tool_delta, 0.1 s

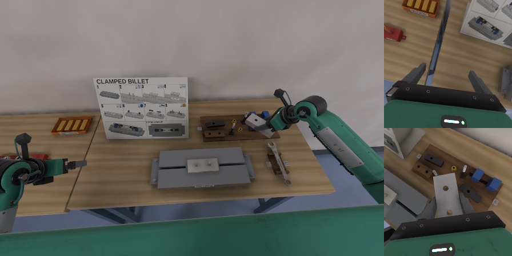R 306 552 449, -37 85 37, 70 -1 72, 54. L -453 540 251, -7 86 51, 99 0 13, 110. Base. Head -4 52. Camera 1544, 0 79 61, 100 0 0

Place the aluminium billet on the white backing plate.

R517440508511500483490 L500500500500500500500 B500500500 E501500
